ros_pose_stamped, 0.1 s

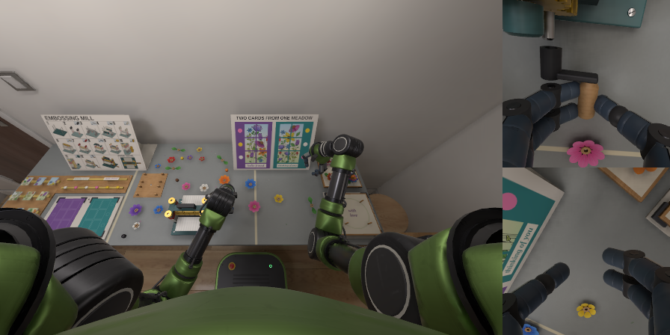R 526 -284 132, 0 0 -100, -76 -65 0, 31, tips 0 -25 145, 12 24 147, -12 23 146. L 372 99 55, 0 0 -100, 100 0 0, 11, tips 0 15 144, 12 -13 146, -12 -13 146. Base. Head 0 57. Camera 102 -1 801, 54 0 -84, 0 -100 0
right_pose: {position: {x: 0.5258, y: -0.2842, z: 0.1322}, orientation: {x: 0.907, y: -0.421, z: 0.001, w: 0.000}}
right_gripper: {position: 0.0313}
right_thumb: {thumb_x: 0.0000, thumb_y: -0.0248, thumb_z: 0.1451}
right_index: {index_x: 0.0115, index_y: 0.0237, index_z: 0.1465}
right_middle: {middle_x: -0.0115, middle_y: 0.0235, middle_z: 0.1464}
left_pose: {position: {x: 0.3722, y: 0.0991, z: 0.0549}, orientation: {x: -0.706, y: -0.708, z: -0.001, w: 0.001}}
left_gripper: {position: 0.0108}
left_thumb: {thumb_x: 0.0000, thumb_y: 0.0150, thumb_z: 0.1436}
left_index: {index_x: 0.0115, index_y: -0.0128, index_z: 0.1462}
left_middle: {middle_x: -0.0115, middle_y: -0.0130, middle_z: 0.1458}
base: {forward: 0.0000, left: 0.0000, turn_left: 0.000}
head: {pan: 0.000, tilt: 1.000}

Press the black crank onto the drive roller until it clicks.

right_pose: {position: {x: 0.5258, y: -0.2841, z: 0.1322}, orientation: {x: 0.907, y: -0.421, z: 0.001, w: 0.000}}
right_thumb: {thumb_x: 0.0000, thumb_y: -0.0249, thumb_z: 0.1450}
right_index: {index_x: 0.0115, index_y: 0.0243, index_z: 0.1465}
right_middle: {middle_x: -0.0115, middle_y: 0.0242, middle_z: 0.1463}
left_pose: {position: {x: 0.3711, y: 0.1067, z: 0.0564}, orientation: {x: -0.704, y: -0.711, z: 0.001, w: -0.001}}
left_gripper: {position: 0.0000}
left_thumb: {thumb_x: 0.0000, thumb_y: -0.0132, thumb_z: 0.1280}
left_index: {index_x: 0.0115, index_y: 0.0127, index_z: 0.1332}
left_middle: {middle_x: -0.0115, middle_y: 0.0100, middle_z: 0.1339}
